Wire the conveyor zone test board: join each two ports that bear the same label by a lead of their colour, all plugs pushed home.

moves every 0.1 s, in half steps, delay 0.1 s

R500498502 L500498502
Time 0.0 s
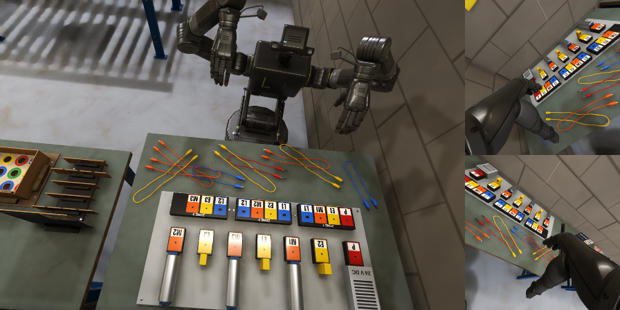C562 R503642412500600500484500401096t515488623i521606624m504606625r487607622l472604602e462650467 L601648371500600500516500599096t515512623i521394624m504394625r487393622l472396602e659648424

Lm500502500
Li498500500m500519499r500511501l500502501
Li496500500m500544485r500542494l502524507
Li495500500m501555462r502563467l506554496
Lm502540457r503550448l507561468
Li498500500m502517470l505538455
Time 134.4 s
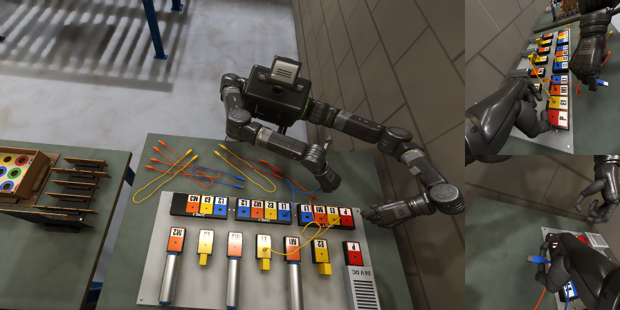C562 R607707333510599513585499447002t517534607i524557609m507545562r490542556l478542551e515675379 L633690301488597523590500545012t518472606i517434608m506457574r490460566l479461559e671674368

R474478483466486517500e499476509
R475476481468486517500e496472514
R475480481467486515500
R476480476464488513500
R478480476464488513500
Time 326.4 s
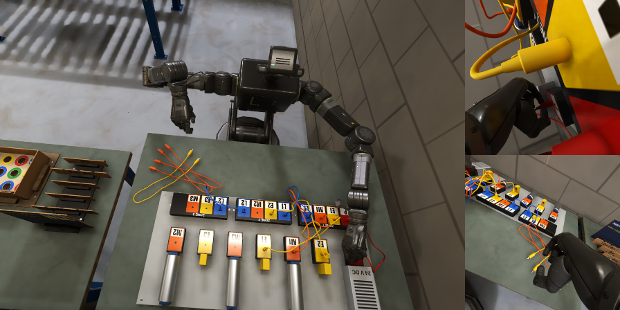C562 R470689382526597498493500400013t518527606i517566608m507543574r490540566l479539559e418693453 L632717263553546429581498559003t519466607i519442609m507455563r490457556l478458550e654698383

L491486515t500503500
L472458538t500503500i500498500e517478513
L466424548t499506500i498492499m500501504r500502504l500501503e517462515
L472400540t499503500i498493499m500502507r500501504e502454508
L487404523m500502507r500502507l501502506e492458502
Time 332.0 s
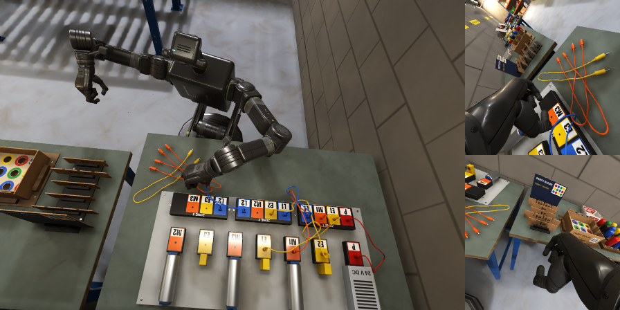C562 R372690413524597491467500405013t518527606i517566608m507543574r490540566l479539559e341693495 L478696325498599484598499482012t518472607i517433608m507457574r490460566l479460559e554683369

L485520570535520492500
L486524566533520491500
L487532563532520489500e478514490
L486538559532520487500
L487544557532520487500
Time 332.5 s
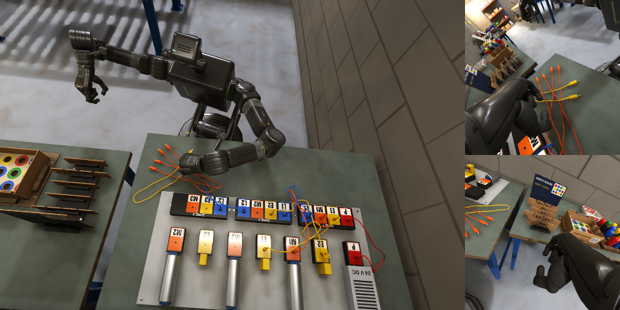C562 R372690413524597491467500405013t518527606i517566608m507543574r490540566l479539559e341693495 L474702344506599514594499465012t518472607i517433608m507457574r490460566l479460559e549687367

L488552552533520485500
L492556545531520486500
L493558536528518484500
L496560527523514488500e474532492
L499554515514510491500
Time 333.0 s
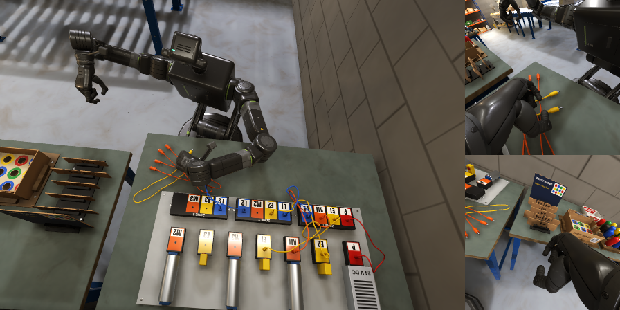C562 R372690413524597491467500405013t518527606i517566608m507543574r490540566l479539559e341693495 L472715357523590537586499449012t518472607i517433608m507457574r490460566l479460559e542695364

L500538506507504496500
L501522504
L503510501
hold
hold
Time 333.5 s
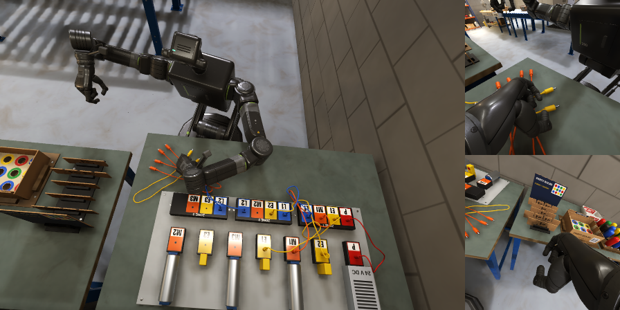C562 R372690413524597491467500405013t518527606i517566608m507543574r490540566l479539559e341693495 L471724359529586543584500445012t518472607i517433608m507457574r490460566l479460559e540700363

hold
L506506506499504503500
L511518513499506503500
L511528513500506500500
L508530510500506500500
L504524507
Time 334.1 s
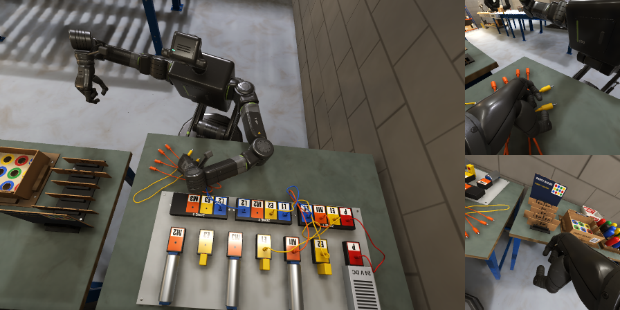C562 R372690413524597491467500405013t518527606i517566608m507543574r490540566l479539559e341693495 L473728361529586541582500442012t518472607i517433608m507457574r490460566l479460559e541702363

L503516503
hold
Ll500501501
hold
L503498501500502500500
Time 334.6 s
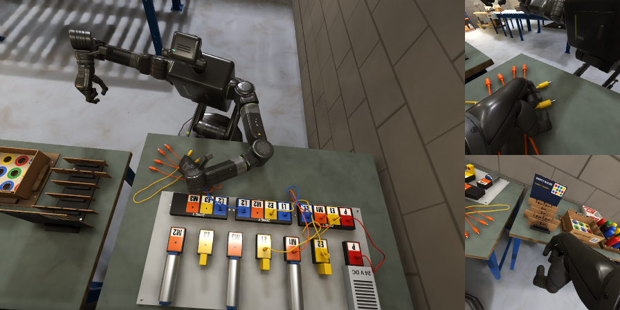C562 R372690413524597491467500405013t518527606i517566608m507543574r490540566l479539559e341693495 L473731361530586541581500441012t518472607i517433608m507457574r490460566l479461559e542704363

hold
Lr499500501
hold
hold
hold
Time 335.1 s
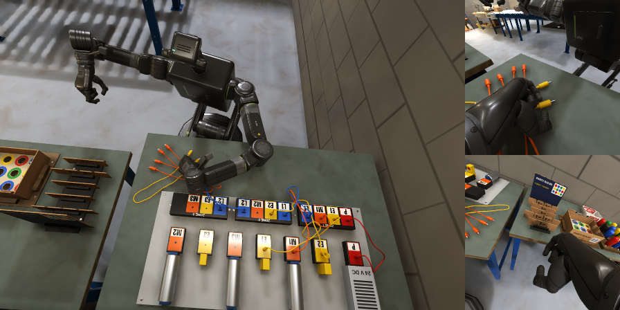C562 R372690413524597491467500405013t518527606i517566608m507543574r490540566l479539559e341693495 L473731361530586541580500440012t518472607i517433608m507457574r490460566l479461560e541704363

Lt500495500i501506500
hold
Li501506500
Li501506500
Lt500499500i501506500
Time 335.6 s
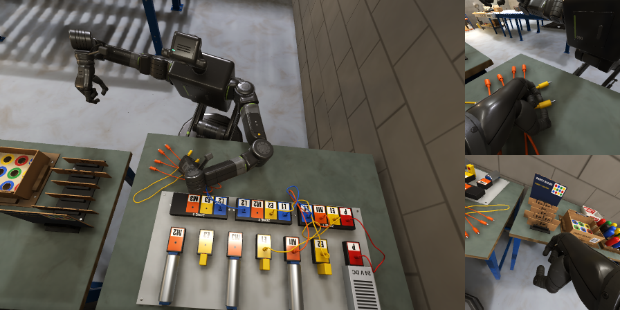C562 R372690413524597491467500405013t518527606i517566608m507543574r490540566l479539559e341693495 L473731361530586541580500440005t518468607i518439608m507457574r490460566l479461560e541704363

Lt500498499i500501499
Lt500496498i501506497r500500499l500500499
Lt501486492i502515490m500500498r500500497l500500498
Lt503478487i505522485m500500497l501500497
Lt503476485i504523483m500500497r500500497l501499497
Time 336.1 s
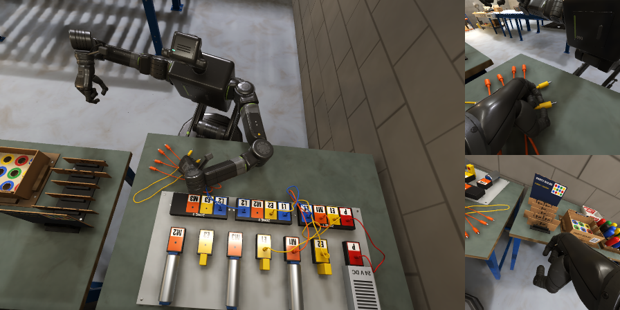C562 R372690413524597491467500405013t518527606i517566608m507543574r490540566l479539559e341693495 L473731361530586541580500440001t518467606i520444608m507457573r490460565l478461559e541704363

L504480499t503476484m500500497r500500497
L504446494t503475484i505523482m500500497r500500497l501499497e493470498
L504428488m500500497r500500497e487460498
L507434483m500500497r500499497l500500498
L508456485t504476483m500500497r500499497l500500498
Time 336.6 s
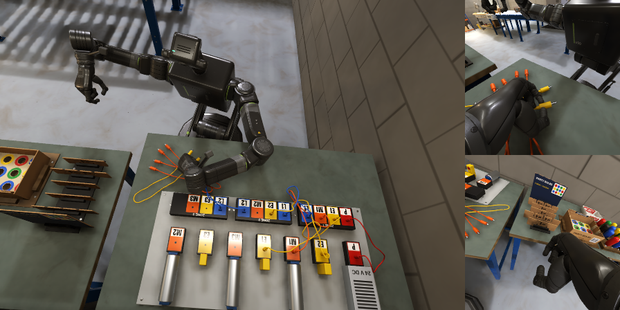C562 R372690413524597491467500405013t518527606i517566608m507543574r490540566l479539559e341693495 L474723360530586541580500440000t517466607i519444609m507457568r490460561l479460555e540699363

L506478492
Lm500500497r500499498l500499498
L503498501
hold
Lm500498499r500499499l500499499
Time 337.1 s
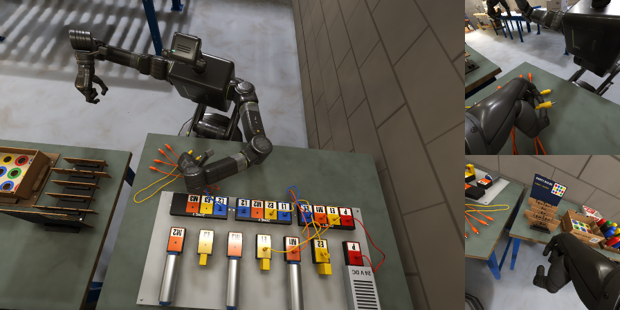C562 R372690413524597491467500405013t518527606i517566608m507543574r490540566l479539559e341693495 L474718358530586541580500440000t517466607i519444609m507457564r490459557l478459552e539696363

hold
L503500501
L503500501499500503500
hold
hold
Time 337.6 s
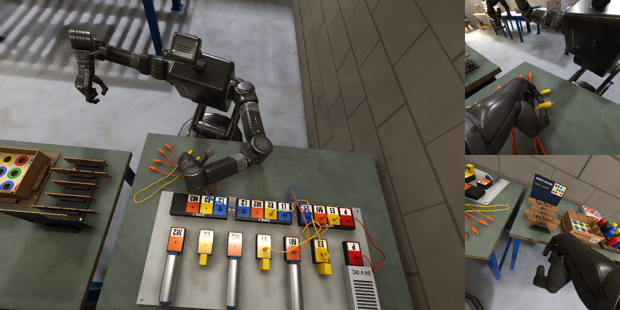C562 R372690413524597491467500405013t518527606i517566608m507543574r490540566l479539559e341693495 L474718358530586540580500440001t517466607i519444609m507455563r490458556l478458551e539697363

L530496507
L556492511500498500500
L576490515495494504500
L582488517490490508500e594498530
L578488519483482512500
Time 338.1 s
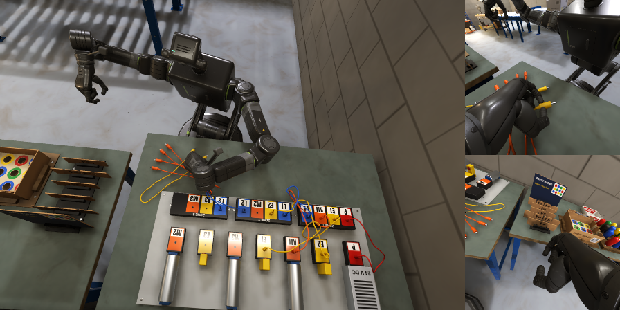C562 R372690413524597491467500405013t518527606i517566608m507543574r490540566l479539559e341693495 L483717359528587540581500442001t517466607i519444609m507455563r490458556l478458551e548697365

L568488515477476514500
L563488513475474514500
L562486509475476513500
L560480503473476513500
L557474494472474511500
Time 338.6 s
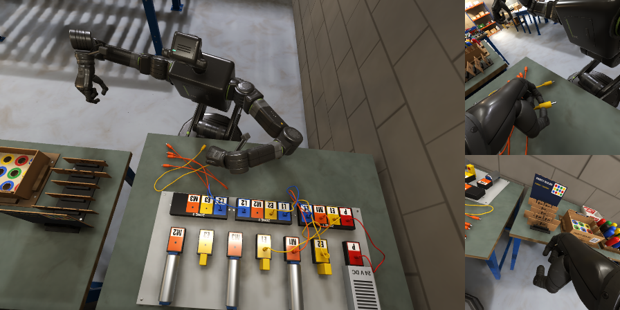C562 R372690413524597491467500405013t518527606i517566608m507543574r490540566l479539559e341693495 L500715362511596525591500458001t517466607i519444609m507455563r490458556l478458551e574697377

L546468480472474511500
L530462469473476509500
L514458460471476508500
L499458458470474506500e504482507
L490460457470474504500e501480504
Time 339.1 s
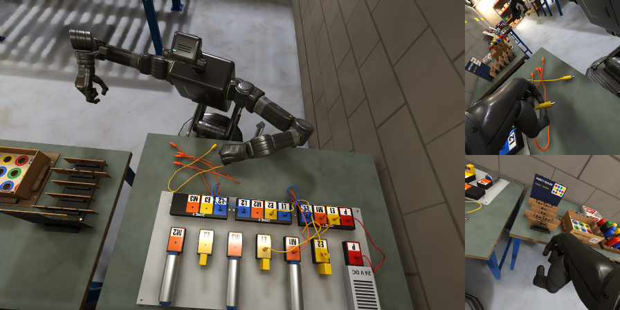C562 R372690413524597491467500405013t518527606i517566608m507543574r490540566l479539559e341693495 L510707355499600502598501479001t517466607i519444609m507455563r490458556l478458551e586696388

L484462457470476504500
L481464456469476502500
L480464454469474502500
L480464454470474499500
L479468454470474499500
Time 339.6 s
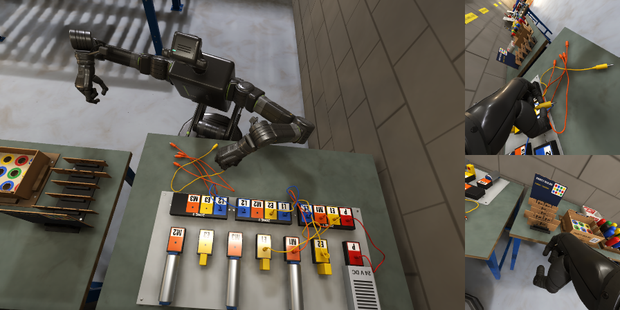C562 R372690413524597491467500405013t518527606i517566608m507543574r490540566l479539559e341693495 L506697342499597475600501502001t517466607i519444609m507455563r490458556l478458551e584692387

L476470453470476497500
L476474453469476496500
L475478451470474493500
L475482451470474493500
L473486450470474493500e468480479
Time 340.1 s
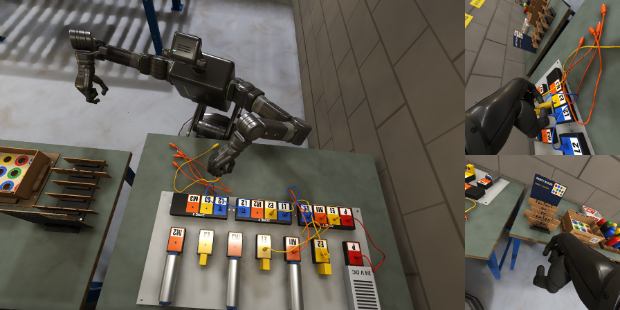C562 R372690413524597491467500405013t518527606i517566608m507543574r490540566l479539559e341693495 L500690329511587452597501524001t517466607i519444609m507455563r490458556l478458551e578688382

L472490448470476491500
L473496450471476489500
L473502450471474489500
L475514451473474488500
L476524453472474486500
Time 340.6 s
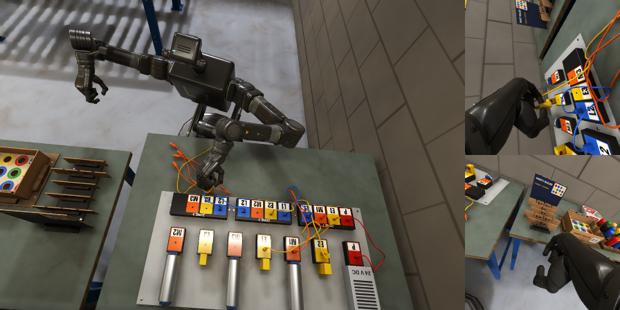C562 R372690413524597491467500405013t518527606i517566608m507543574r490540566l479539559e341693495 L493688314531571436589502545001t517466607i519444609m507455563r490458556l478458551e568684376

L479536463473474483500t504475483i506525481r500499499
L485544473475476483500
L493550485481484487500e474514485
L498546494489490493500e487514492
L502534499
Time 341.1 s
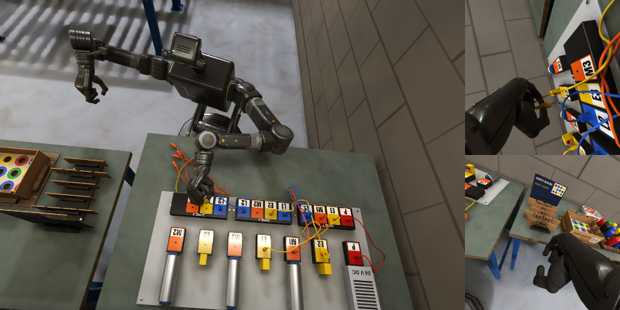C562 R372690413524597491467500405013t518527606i517566608m507543574r490540566l479539559e341693495 L489697305552551432578502562001t517465607i518444609m507455563r490457556l478458551e558686370

L503520501
hold
L503500501
hold
hold
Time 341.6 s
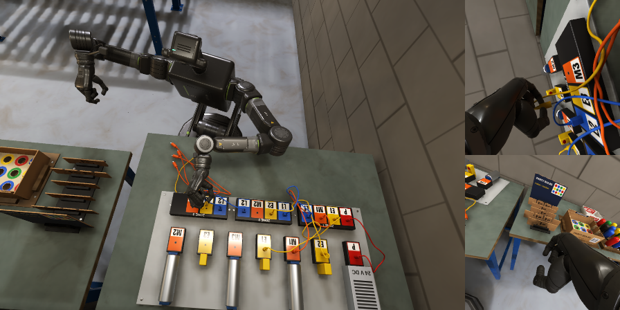C562 R372690413524597491467500405013t518527606i517566608m507543574r490540566l479539559e341693495 L489703305554550432577502564001t517465607i518444609m507455563r490457556l478458551e557688369

L503498501
L503502501
L503518501496500501500
L501534504495500504500
L501538504
L501532502497500503500
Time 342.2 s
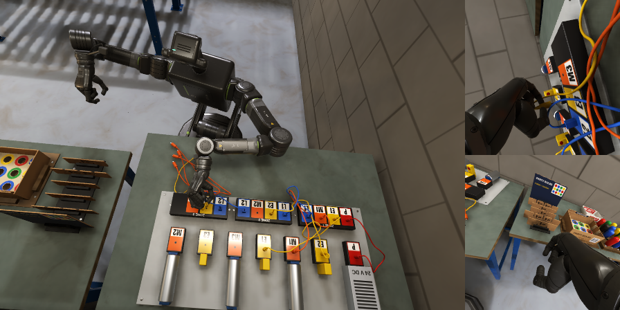C562 R372690413524597491467500405013t518527606i517566608m507543574r490540566l479539559e341693495 L489707305554549431577505563001t517465607i518444609m507455563r490457556l478458551e558690369

L501520502
L501514504
hold
L503500501
hold
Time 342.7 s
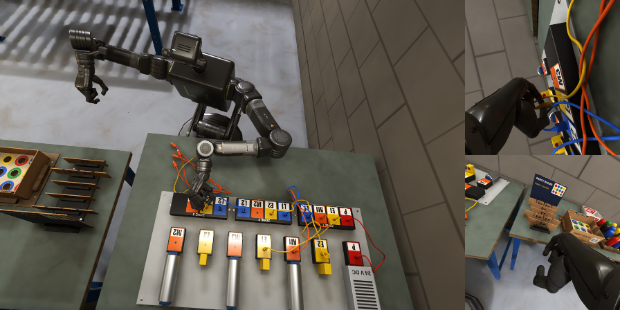C562 R372690413524597491467500405013t518527606i517566608m507543574r490540566l479539559e341693495 L489712305553549431577506563001t517465607i518444609m507455563r490457556l478458551e559693369

hold
L503500501
L502502499
L502504499
L503504501
L501506502
L501508502
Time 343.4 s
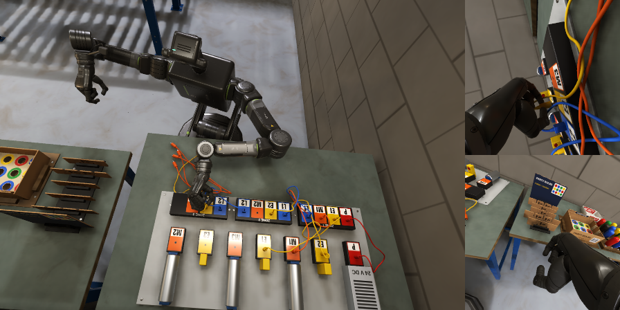C562 R372690413524597491467500405013t518527606i517566608m507543574r490540566l479539559e341693495 L489713305553549431577506563001t517465607i518444609m507455563r490457556l478458551e559694369

L503508501
L503508501
hold
hold
hold
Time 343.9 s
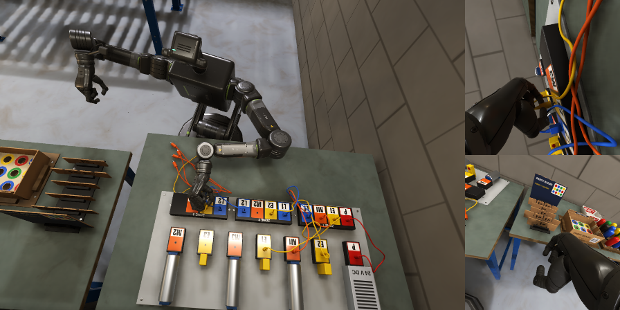C562 R372690413524597491467500405013t518527606i517566608m507543574r490540566l479539559e341693495 L489715305553549431577506563001t517465607i518444609m507455563r490457556l478458551e559695369

L503508501
L503518503e502504499
L503526503e502506499
L503528501e502510499
L504524501e502510499
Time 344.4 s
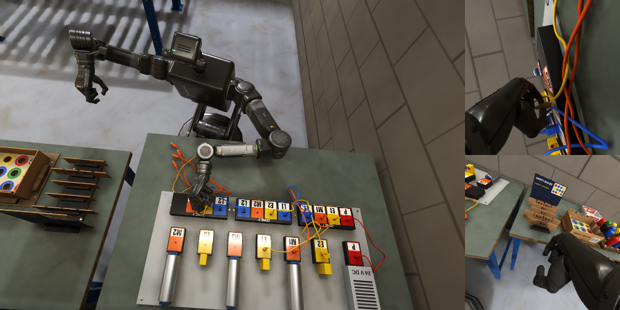C562 R372690413524597491467500405013t518527606i517566608m507543574r490540566l479539559e341693495 L489717305553548430577506563001t516465607i518444609m507455563r490457556l478458551e559695369

L504518501
L504518501502500499500
hold
hold
L503508501500500500500t504478486i505522484
L503498501t504483490i504519488m500500499
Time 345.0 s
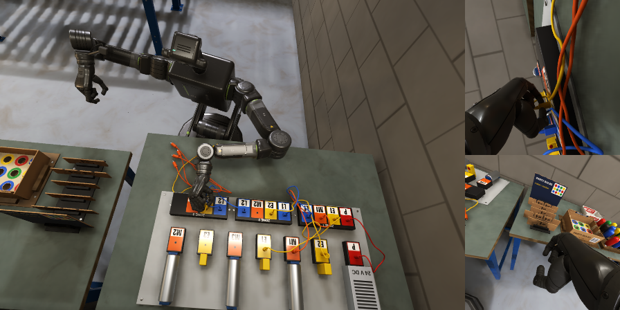C562 R372690413524597491467500405013t518527606i517566608m507543574r490540566l479539559e341693495 L489718305553548430577508563001t516465606i518444609m507455563r490457556l478458551e559696369

L503492501500500500500t503486492i503516490
L503490501t503488494i503514492
L503490501t502489494i502512493
Lt502490495i502511494m500500501
Lt501491495i502510494
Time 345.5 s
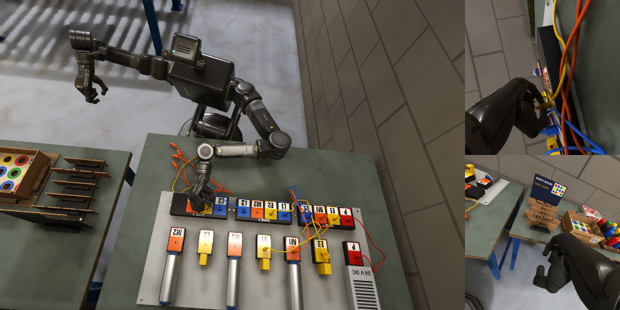C562 R372690413524597491467500405013t518527606i517566608m507543574r490540566l479539559e341693495 L489717305553549430577507563002t518466607i520444609m507455562r490457556l478458551e559695369

Li500510494
hold
Lt500492496i499509495
Lt500492496
Lt500493496i500508495m500500501r500500501
L503496501t499498498i499502497m500501505r500500503l500501501
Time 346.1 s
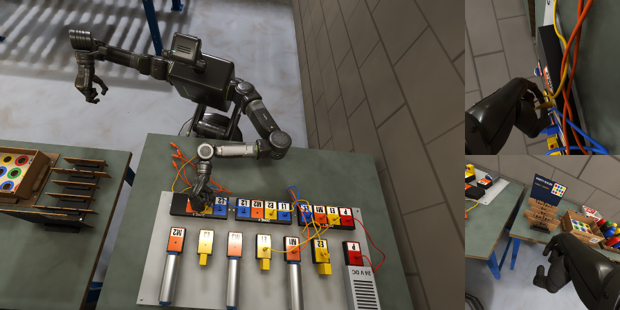C562 R372690413524597491467500405013t518527606i517566608m507543574r490540566l479539559e341693495 L489717305553548430577508563002t519467607i520444610m507455563r490457556l478458551e560695369

L503498501t499504499i499494498m500500506r500502508l500501504
Lt499506500i499490498m499502508r500502505l501502505
L490482516t499506501i499490499m499501507
L473456539t500503500i498495500r500500502
L465422547l500500502e466458492
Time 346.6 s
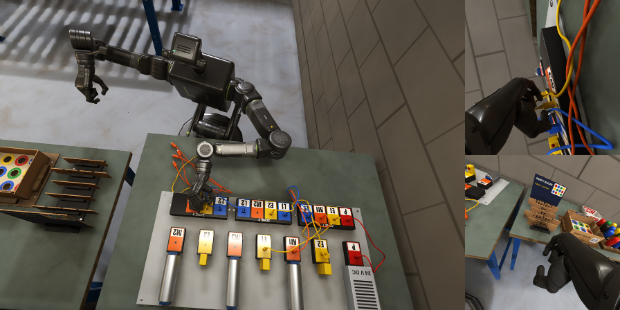C562 R372690413524597491467500405013t518527606i517566608m507543574r490540566l479539559e341693495 L488714307553548430577508563012t518473607i519434607m506457573r490459562l479460556e559695369

L472400537e470446497
L486400521t500499500r500500502l500500502e477450501
L497422509l500500502e486464502
L501452502
L504476499r500501501
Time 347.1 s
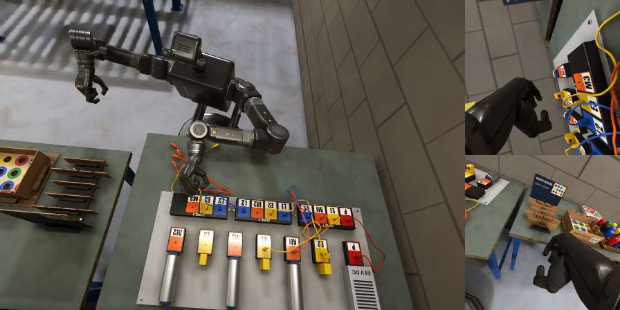C562 R372690413524597491467500405013t518527606i517566608m507543574r490540566l479539559e341693495 L482693314553548430577508563012t518472607i517433608m506457574r490459565l478461559e553684369

hold
hold
hold
hold
Le500480506
L501498502e504460513
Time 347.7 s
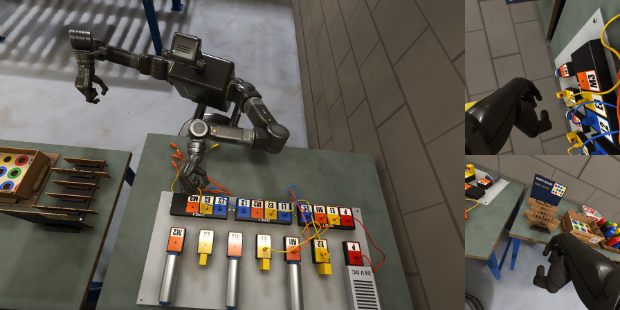C562 R372690413524597491467500405013t518527606i517566608m507543574r490540566l479539559e341693495 L483692313553548430577508563012t518472607i517433608m506457574r490460566l478460559e553682369

Le506452517
Re499500498 Le504454520
Le502456518
Le498468513
hold
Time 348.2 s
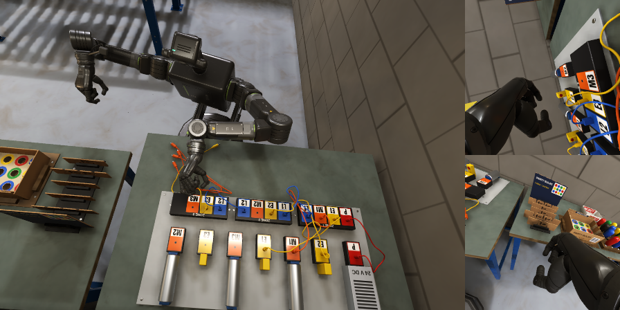C562 R372690413524597491467500405013t518527606i517566608m507543574r490540566l479539559e341693495 L483692314553548430577507564012t518472607i517433608m506457574r490460566l478460559e554671373

hold
hold
hold
L501498504501500502500
L488500521509502508500
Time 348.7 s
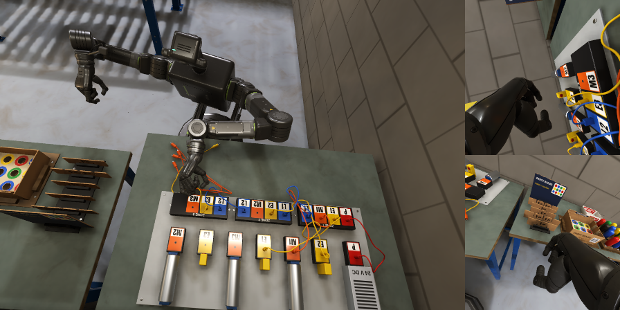C562 R372690413524597491467500405013t518527606i517566608m507543574r490540566l479539559e341693495 L482691314553548430577508563012t518472607i517433608m506457574r490460566l478460559e554669374

L475502538520504515500
L468502544530506520500
L473500540534506520500
L475502538535506522500
L475504538534506520500e496496501
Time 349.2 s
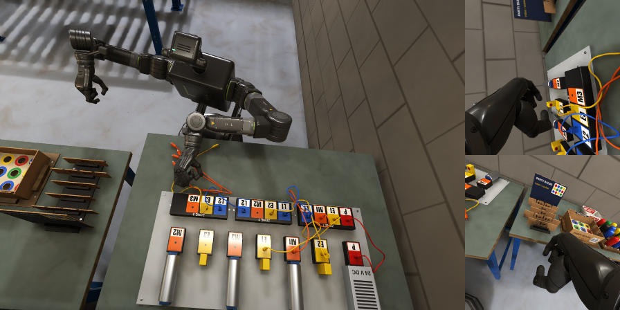C562 R372690413524597491467500405013t518527606i517566608m507543574r490540566l479539559e341693495 L475693323542569441579505562012t518472607i517433608m506457574r490460566l478460559e552669374

L475506538534506520500e493500498
L474504536535504522500e496508495
L476508535535504522500e496512493
L476512535536504520500
L476514535536504520500
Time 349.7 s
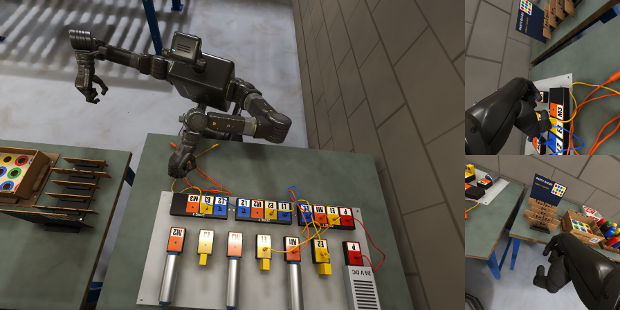C562 R372690413524597491467500405013t518527606i517566608m507543574r490540566l479539559e341693495 L468696333525590464581501559012t518472607i517433608m506457574r490460566l478460559e552670373

L476516535536504520500
L478520535534504520500
L479522532534502520500
L478526530536502520500
L480528530535502518500
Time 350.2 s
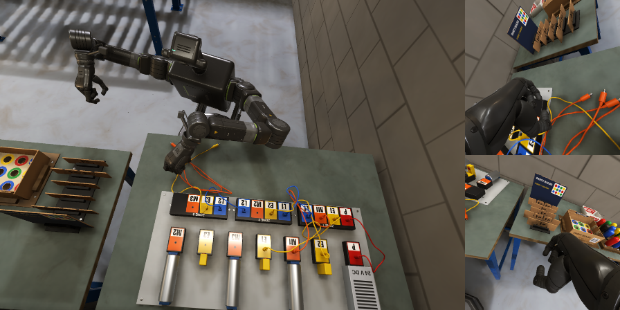C562 R372690413524597491467500405013t518527606i517566608m507543574r490540566l479539559e341693495 L460702343507600494582497557012t518472607i517433608m506457574r490460566l478460559e551676370

L482532527535502518500
L485534526535502518500
L486536521535502518500
L486540521538500519500e506540494
L489542518537500517500
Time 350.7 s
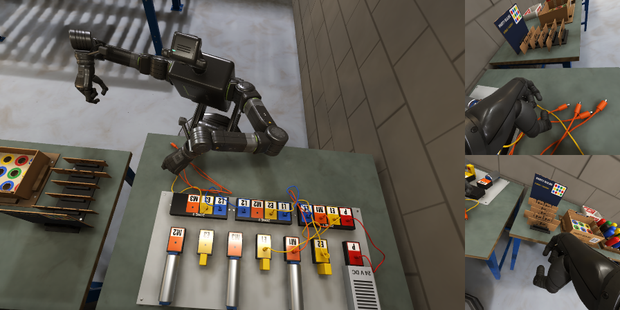C562 R372690413524597491467500405013t518527606i517566608m507543574r490540566l479539559e341693495 L454711350492596526584493553012t518472607i517433608m506457574r490460566l478460559e552685368

L492544515535500516500
L495546510525500513500
L498544507518500509500
L499532504
L501520504
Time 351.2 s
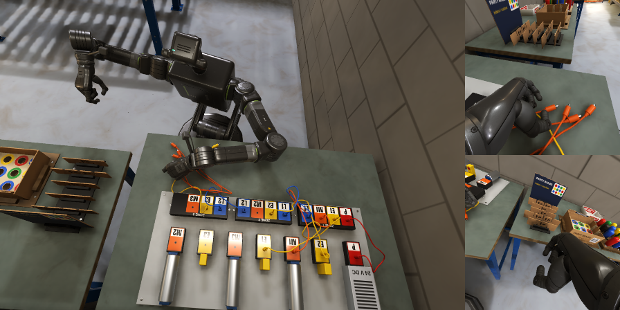C562 R372690413524597491467500405013t518527606i517566608m507543574r490540566l479539559e341693495 L452722354482586548585489551012t518472607i517433608m506457574r490460566l478460559e554696367

L503508501
hold
hold
hold
L498508507501500502500
L494518513499500503500
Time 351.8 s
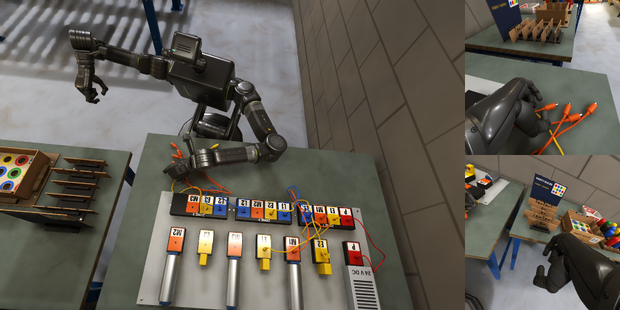C562 R372690413524597491467500405013t518527606i517566608m507543574r490540566l479539559e341693495 L452724354482586548585489551012t518472607i517433608m506457574r490460566l478460559e555698367

L494528515499502503500
L496528512
L500524506
L501514502
hold
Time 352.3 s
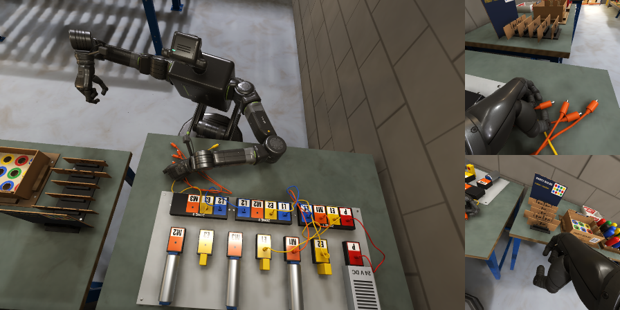C562 R372690413524597491467500405013t518527606i517566608m507543574r490540566l479539559e341693495 L450731357481586548586491550012t518472607i517433608m506457574r490460566l478460559e555702367

hold
hold
Lt500496500i501504501
hold
L503500503t500496500i500505501
Li500505500
